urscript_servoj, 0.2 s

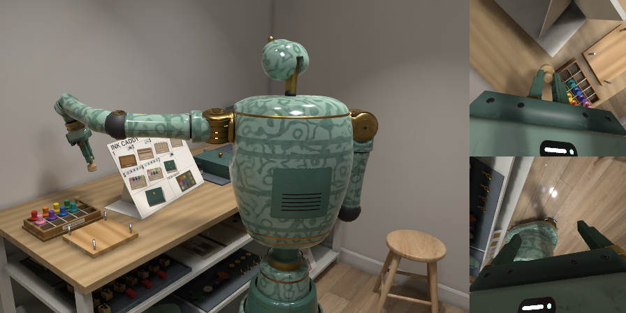R joints 1 -1 -4 101 38 -117 43, 350 -215 692, 0 0 -100, 0 -100 0, 110. L joints 104 92 -91 51 149 -135 97, 273 708 1038, -2 -29 -96, -100 7 0, 17. Torso joints 336. Base. Camera -1286 323 1573, 94 -10 -32, -10 -99 2
servoj([0.0243, -0.0165, -0.0683, 1.7585, 0.6639, -2.0485, 0.7525]) # right
rq_move(0) # right
servoj([1.8181, 1.6058, -1.5871, 0.8828, 2.5984, -2.3636, 1.6982]) # left
rq_move(216) # left
set_torso([0.336])
set_base([0.000, 0.000, 0.0000])

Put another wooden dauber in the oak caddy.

servoj([0.0271, -0.0158, -0.0670, 1.7545, 0.6657, -2.0481, 0.7514]) # right
servoj([1.8180, 1.6033, -1.5870, 0.8835, 2.5978, -2.3642, 1.7015]) # left
rq_move(255) # left
set_base([-0.006, 0.005, 0.0064])
